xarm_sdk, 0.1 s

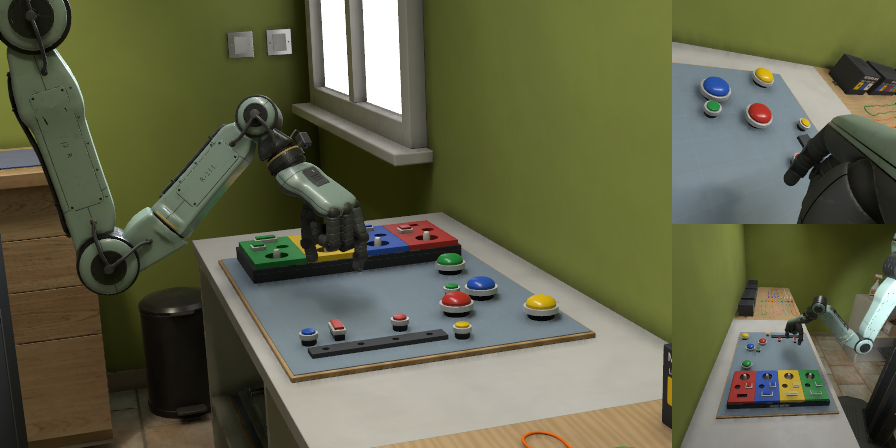R 520 74 105, 1 7 -100, 84 -54 -3, 50, tips 20 9 149, 19 104 150, 8 52 89, -13 49 79. Base. Camera 678 -1611 572, -9 97 -24, 100 8 -5
arm.set_servo_cartesian([519.9, 73.5, 105.1, -178.3, -3.4, 57.2])
arm.set_gripper_position(369)
arm.move_thumb(19.9, 8.9, 148.8)
arm.move_index(19.4, 103.8, 150.1)
arm.move_middle(8.3, 52.1, 89.2)
arm.move_ring(-13.4, 48.6, 79.2)
base.move(0.0, 0.0, 0.0)

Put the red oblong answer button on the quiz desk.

arm.set_servo_cartesian([521.1, 49.1, 104.5, -179.1, -4.1, 48.0])
arm.set_gripper_position(370)
arm.move_thumb(19.8, 9.2, 148.7)
arm.move_index(19.4, 103.3, 150.0)
arm.move_middle(8.3, 52.1, 88.8)
arm.move_ring(-13.4, 48.7, 78.7)
